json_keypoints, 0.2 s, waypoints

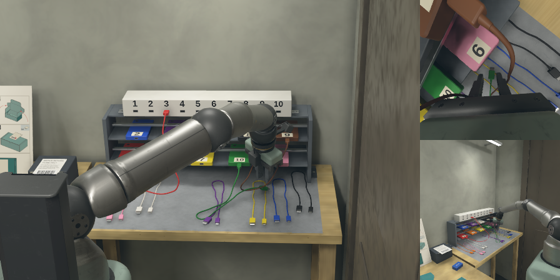R 702 -377 50, 29 -1 -96, -70 -68 -20, 29. Camera -1126 -412 978, 91 9 -40, 9 -100 -3
{"arm": {"points": [667.0, -375.0, 164.9, 719.2, -359.9, 55.1, 684.7, -393.5, 45.1]}}

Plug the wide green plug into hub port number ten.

{"arm": {"points": [664.5, -365.5, 155.1, 719.9, -360.5, 46.3, 686.1, -390.8, 37.5]}}
